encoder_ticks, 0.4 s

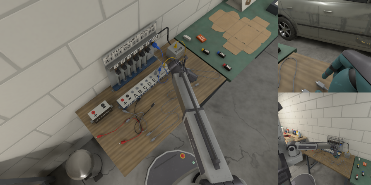R joints 22 78 239 -47 -94 158, 627 -414 889, 15 -55 -82, -96 -27 0, 12, tips 15 26 122, 15 69 123, 6 36 87, -8 32 78, -18 32 70. Torso joints 696. Base. Camera 269 228 1949, 38 -20 -90, -50 -87 -2
2298,2934,239,1517,982,3847,12,15,26,122,15,69,123,6,36,87,-8,32,78,-18,32,70,696,0,0,2048

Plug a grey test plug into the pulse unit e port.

2312,2890,280,1536,970,3930,12,15,26,122,15,69,123,6,36,87,-8,32,77,-18,32,71,696,0,0,2048
